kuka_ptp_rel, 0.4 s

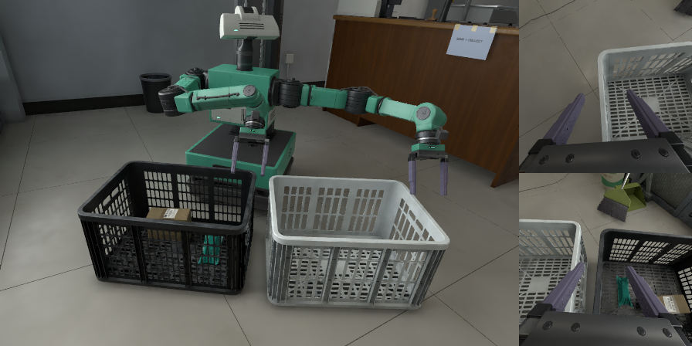R joints 86 -2 -79 93 -140 93 77, 451 155 342, 72 13 -69, 18 -98 1, 80. L joints 97 104 -92 54 -74 65 -37, 362 686 336, 53 16 -83, 29 -96 0, 80. Torso joints 78. Camera 1254 403 790, -85 -22 -47, -28 96 5

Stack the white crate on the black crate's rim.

R: PTP_REL {A1 -1.92, A2 -11.59, A3 -1.98, A4 -13.69, A5 -3.14, A6 -6.06, A7 -2.53}
L: PTP_REL {A1 0.00, A2 -0.13, A3 -5.60, A4 -2.48, A5 5.78, A6 -3.90, A7 -4.61}
L: GRIP(80.0)
